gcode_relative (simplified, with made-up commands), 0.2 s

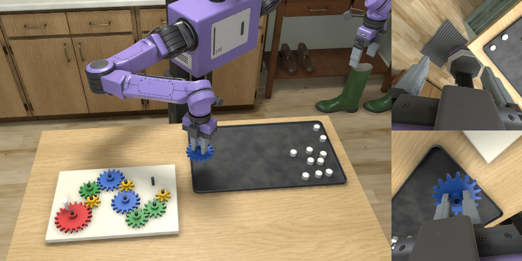R 409 -401 986, 0 1 -100, -94 -33 -1, 23. L 556 211 1125, 0 0 -100, 0 -100 0, 94. Base. Camera 1094 -1007 1912, -55 48 -68, 66 75 -1

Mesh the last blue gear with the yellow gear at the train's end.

T1 G91 G1 X-12.4 Y-43.6 Z-0.1 A0.1 B0.0 C-1.0 S0.2
